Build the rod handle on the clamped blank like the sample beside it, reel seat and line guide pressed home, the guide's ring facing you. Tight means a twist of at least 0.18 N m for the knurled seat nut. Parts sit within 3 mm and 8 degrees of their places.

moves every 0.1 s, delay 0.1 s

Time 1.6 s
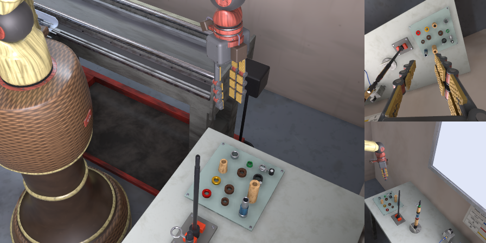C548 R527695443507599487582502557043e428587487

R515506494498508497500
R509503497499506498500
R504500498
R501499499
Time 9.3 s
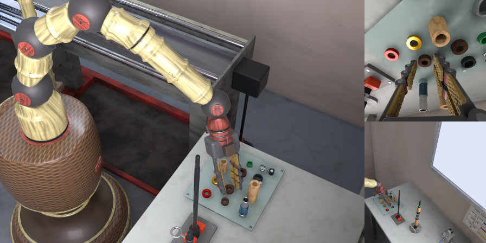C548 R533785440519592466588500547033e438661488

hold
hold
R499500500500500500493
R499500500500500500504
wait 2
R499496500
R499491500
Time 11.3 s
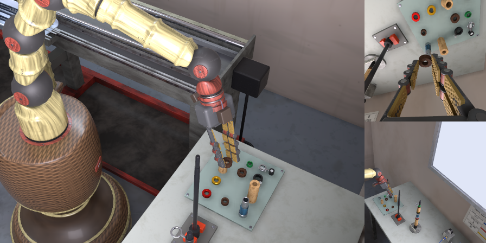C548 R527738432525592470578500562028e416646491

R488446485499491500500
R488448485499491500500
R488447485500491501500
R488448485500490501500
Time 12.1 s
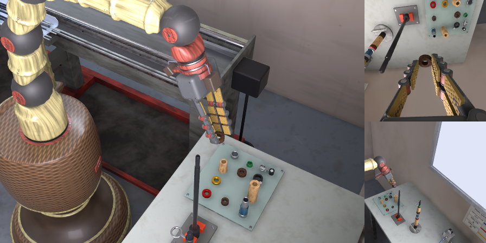C548 R518698419532592478556500583028e406641489

R479469472
R477479471
R479488474
R483492479
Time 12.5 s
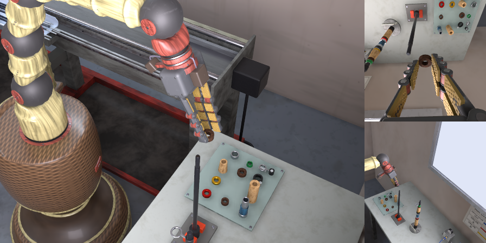C548 R509685407533592480552499585028e405641484

R488496487
R493498493
hold
R498498500
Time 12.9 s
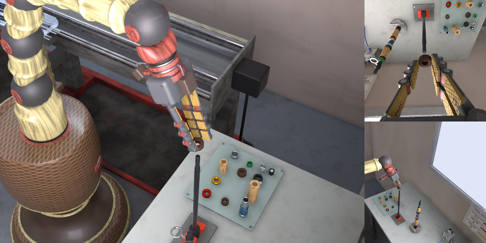C548 R505684401533592480552499585028e404641483

hold
hold
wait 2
R500499502
hold
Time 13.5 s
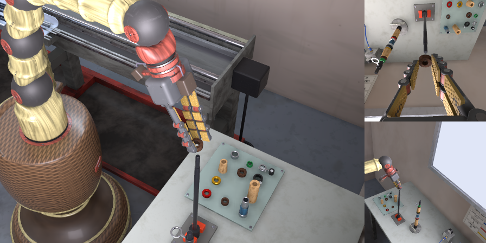C548 R505683401533592480552500585028e404641483

hold
R499498502
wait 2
R499502501
R500507501
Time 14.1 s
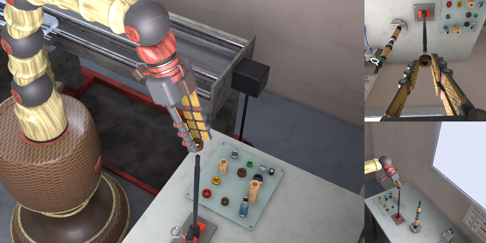C548 R505684402533592480552500585028e404641483

R501515500
R502519501
R501521501
R499521501
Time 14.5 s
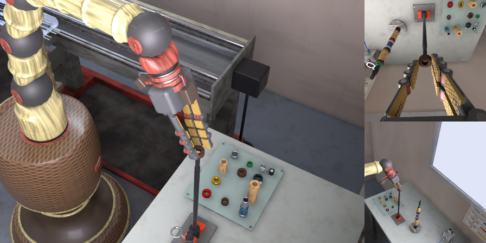C548 R506691401533592480552500585028e404641483

R498520501
R498521502
R499522502
R499523501
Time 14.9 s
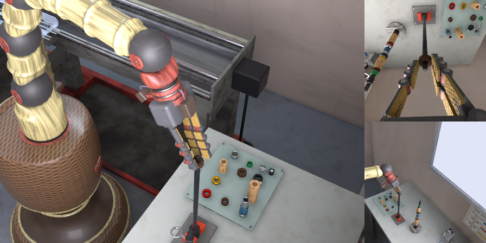C548 R505700401533592480553500585028e403641484

R499530501
R499538502
R499546502
R499550502
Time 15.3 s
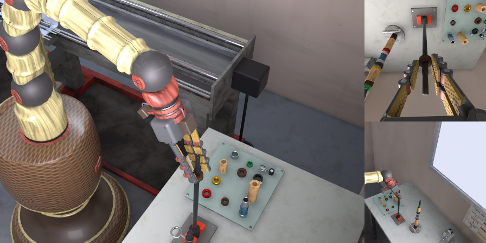C548 R505715401533592480553500585028e403642484

R499553501
R499554501
R499554501
R498553502
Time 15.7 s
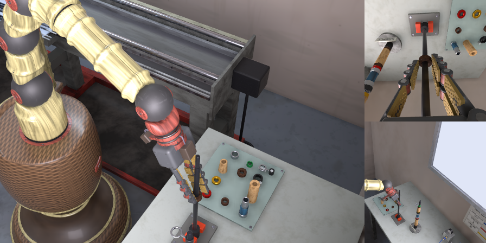C548 R505740401533592480553500585028e406645481

R498552502
R498551502
R499547502
R499541501
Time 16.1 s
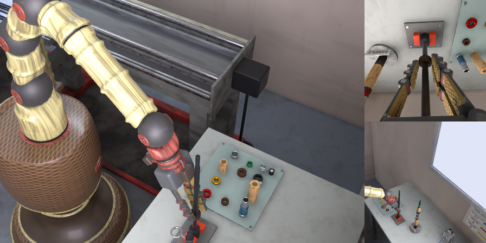C548 R505760401533592480553500585028e410648478

R499532501
R499524501
R499515501
R499509502500500500513
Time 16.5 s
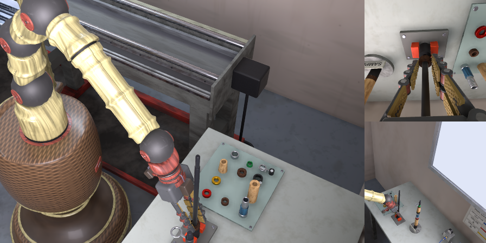C548 R505773402533592480553500585028e414652474

R499503501
R499501501
hold
hold
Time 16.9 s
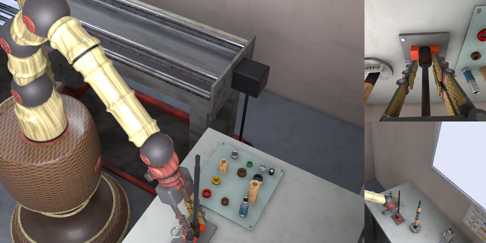C548 R505775402533592480553500585037e415653473

hold
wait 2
R496497504
R491496507499500500503
R482494512499500500503
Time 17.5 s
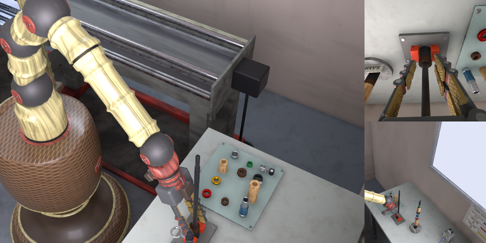C548 R504775402533592480553500585041e415653473

R480492517500500500503
R497487522500500499503
R520483526500500500503
R539481526
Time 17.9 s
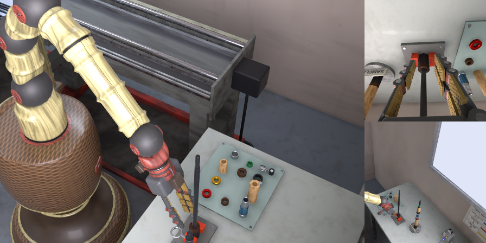C548 R499772408534592479553500585043e410650479

R547480523
R549480521
R549480521
R549480521
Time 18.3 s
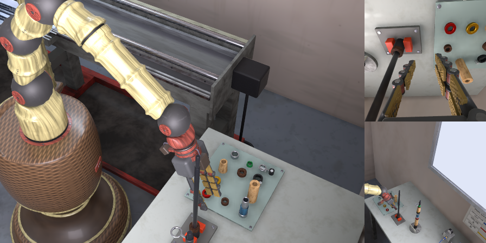C548 R520764419532592479553501585044e419651482

R548482521
R544487520
R539493519
R530501516
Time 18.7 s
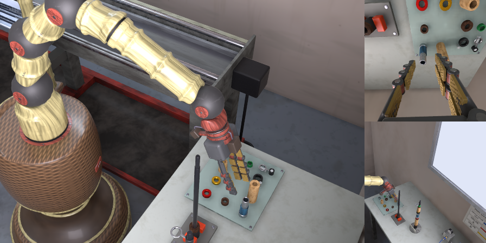C548 R537759426532592479553501585044e427654482

R522507513
R513509509
R507505505
R502501503
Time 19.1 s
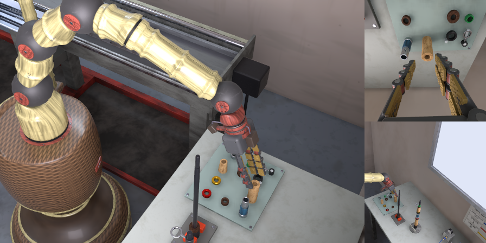C548 R548761431532592479553501585044e435658483

hold
hold
hold
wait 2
R499499499
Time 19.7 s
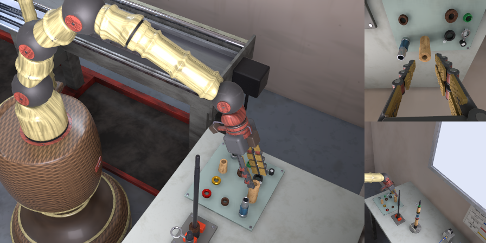C548 R549762432533592479553500585044e435658483

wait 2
R499498500
hold
R499499500
R499502500
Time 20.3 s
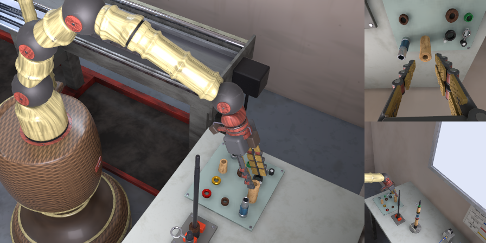C548 R549762432533592479553500585044e435659483

R499507500
R500516500
R500522501
R500524501
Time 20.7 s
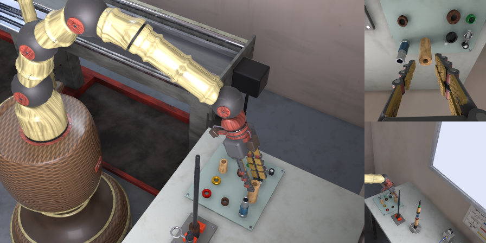C548 R549767431533592479553500585044e436660482

R499519500500500499478
R499514500
R499508500
R499503501
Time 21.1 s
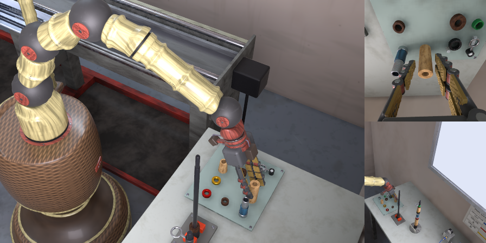C548 R549775431533592479553500585044e439663481

hold
hold
R499498500
hold
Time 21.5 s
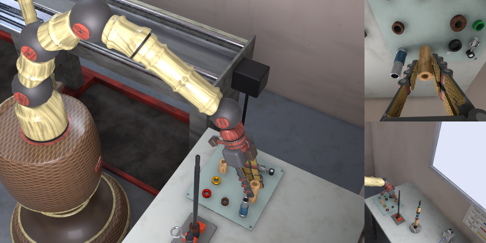C548 R549776432533592479553500585029e439663481

hold
R499494500500500500493
R499489500
R499481500
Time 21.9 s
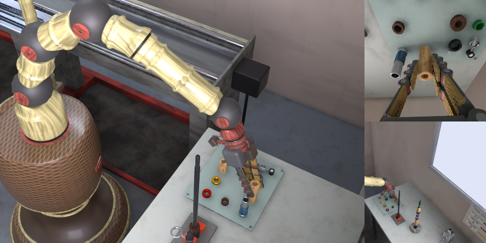C548 R549774431533592479553500585028e439662481

R499475500
R499466500500500500504
R497460500
R493452497
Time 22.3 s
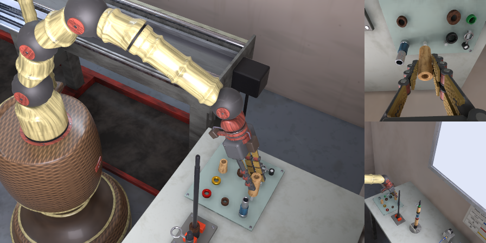C548 R549764431533592479553500585028e436660482

R488449493
R485446490
R482448488
R481448488
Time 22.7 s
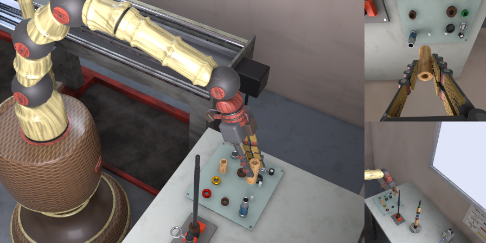C548 R544744428534592480553500585028e429654484

R481448488
R482447487
R481448488
R481448488
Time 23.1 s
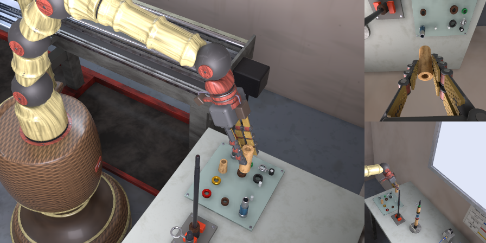C548 R537723423534592480552500585028e421648485

R481447488
R481447488
R481449488
R481449488
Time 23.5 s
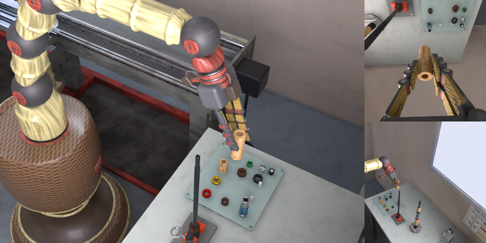C548 R529702418534592480552500585028e415645485

R480449487
R476452484
R471458481
R469469479
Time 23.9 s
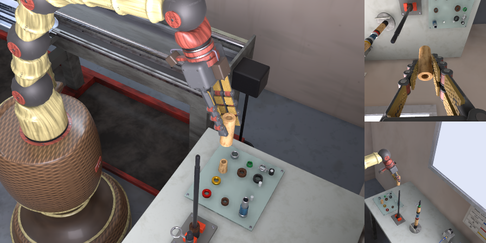C548 R519680411534592480552500585028e412643482

R468478479
R472487482
R477493486
R485497491
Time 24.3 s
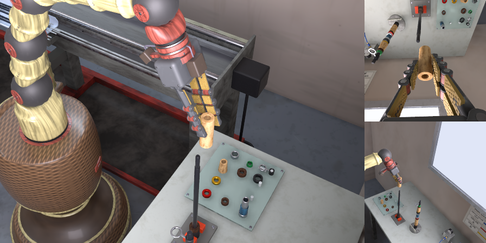C548 R508674403534592480552499585028e407642481

R491498495
R495498499
hold
hold
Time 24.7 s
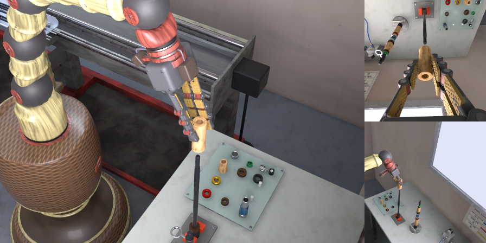C548 R505674401533592480552500585028e406642481

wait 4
R499498502
hold
hold
R499498502
hold
R499501502
R499505502
R499512502
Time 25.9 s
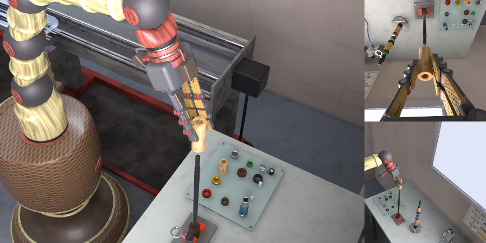C548 R505675401533592480552500585028e406642481

R499518502
R499523502
R499523501
R499522501
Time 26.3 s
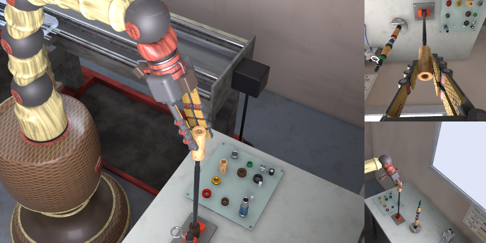C548 R505683402533592480552500585028e405641482

R499522501
R499523502
R499525502
R499532502
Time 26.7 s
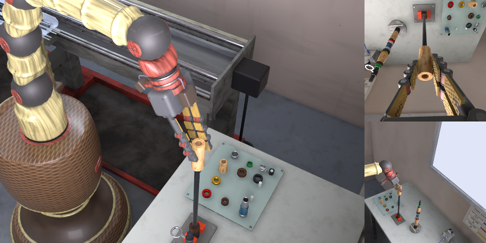C548 R505693402533592480553500585028e403641484

R499541501
R499550501
R499555501
R499556502
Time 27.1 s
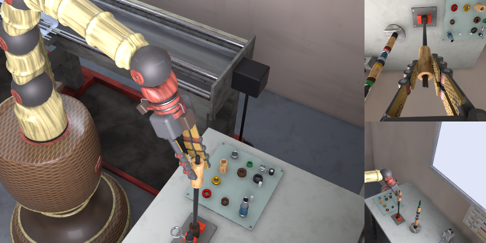C548 R505715401533592480553500585028e403642484

R498557502
R498557502
R499557502
R499554502
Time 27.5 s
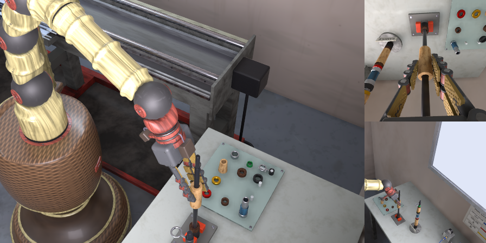C548 R505736402533592479553500585028e405644482

R499549501
R499541501
R499532501
R499522502
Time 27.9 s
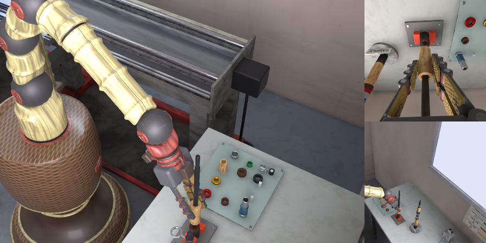C548 R505756402533592480553500585028e409648479

R499513502
R499507501500499500513
R499503501
R499500501500500500500
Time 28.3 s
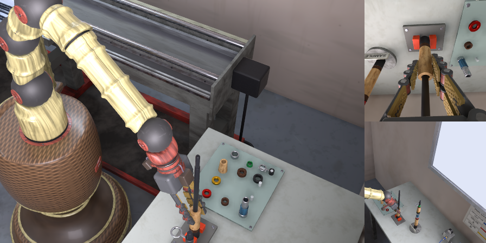C548 R505762402534592479552500585028e411650477

hold
hold
hold
hold
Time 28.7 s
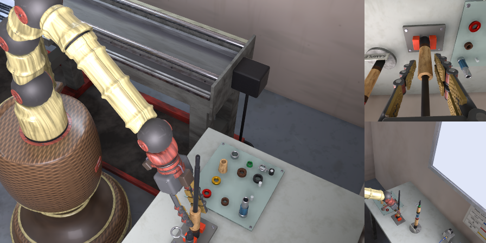C548 R505763402534592479553500585041e411650477

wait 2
R496499504
R491500507
R483501512
R479501517500499500500
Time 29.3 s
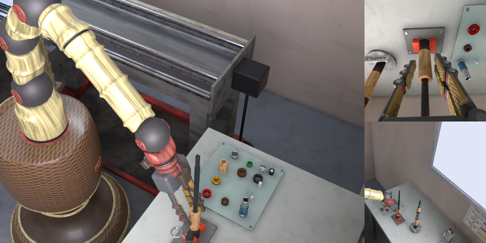C548 R501763404534592479553500585041e409648479

R486502523500496500500
R501502527500492500500
R520502532500487501500
R535502537500483501500
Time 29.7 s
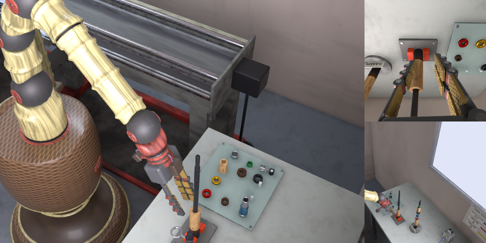C548 R499764413535592482546500589041e405647482

R542502539500482500500
R541502539501481500500
R541500539501481499500
R541500538500481499500
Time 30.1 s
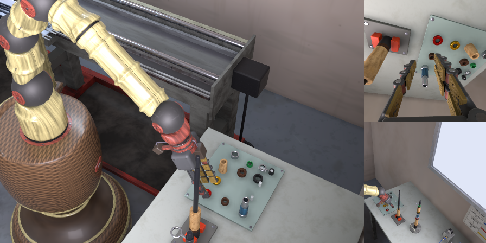C548 R519766430538592493518500598041e415650483

R537501536500481499500
R533502532501482499500
R528503527501484499500
R524505523500486499500
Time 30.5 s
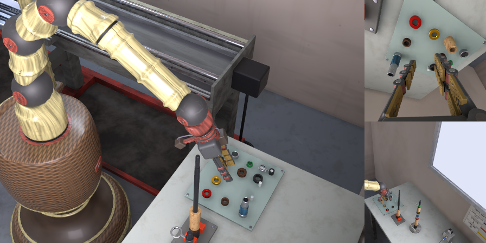C548 R531767442539592501496500600041e421653483

R522512522500491500500
R522520523
R518523519
R511521514
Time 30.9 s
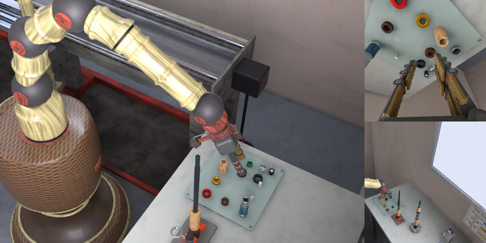C548 R541774451538592505485500599041e430657483

R505513508
R502508505
hold
hold
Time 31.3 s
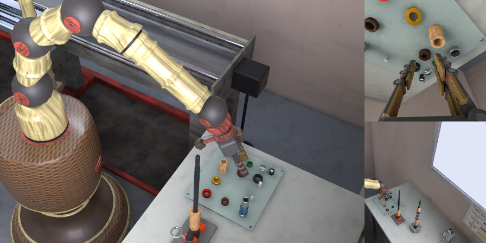C548 R544780455538592505485500599041e434660484

hold
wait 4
R499499499
hold
R499498499
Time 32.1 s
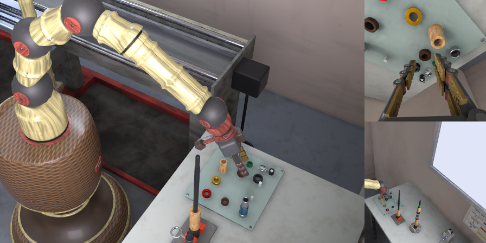C548 R544780454538592505485500599041e434660484

hold
hold
R499501500
R499505501
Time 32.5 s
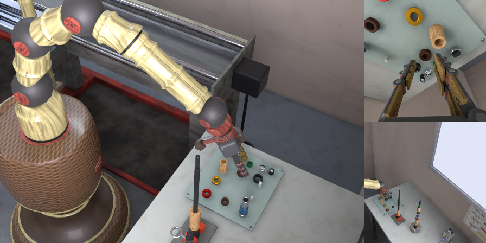C548 R544780454538592505485500599041e434660484

R499509501
R500511501500500499481
R500509500
R499506500
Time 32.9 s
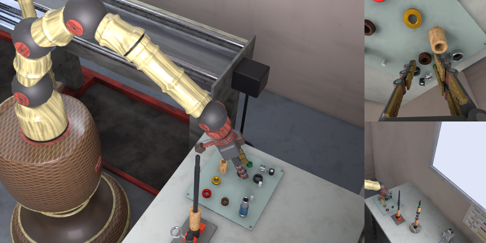C548 R544784454539592505485500599041e435662483

Re509500496
hold
hold
hold
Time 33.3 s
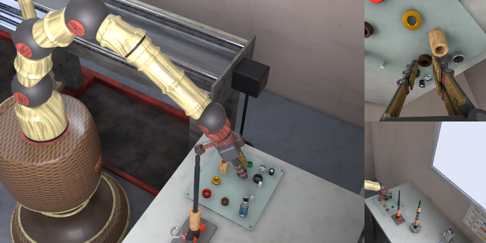C548 R544785454539592505486500599029e436662483

R499499500500500500500
hold
R499499500500500500493
R499499500500500500504
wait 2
R499495500
R499488500
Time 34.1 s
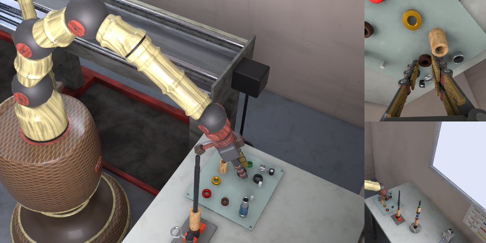C548 R544785454539592506486500599028e436662483

R499476500
R498465500
R497453497
R495448494500501500500
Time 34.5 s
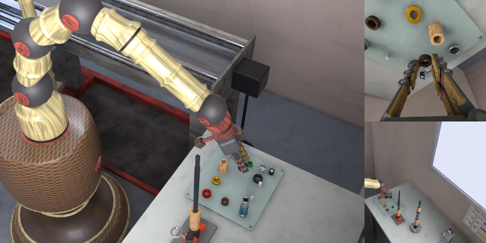C548 R544775454539592505486500599028e433659484

R492448488500505500500
R487453483500510501500
R484453479500512500500
R483450477500513500500
